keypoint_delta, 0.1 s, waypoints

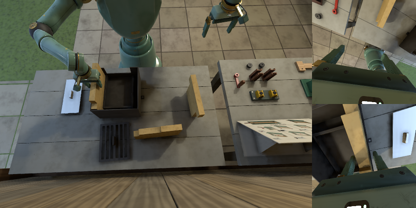R -329 746 381, 1 100 -1, -100 1 -3, 52. L 279 545 552, 0 100 0, -98 0 -21, 110. Base. Camera 1645, 0 94 35, 100 0 0

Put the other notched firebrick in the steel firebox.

R508431492498501490499500508 L501499501
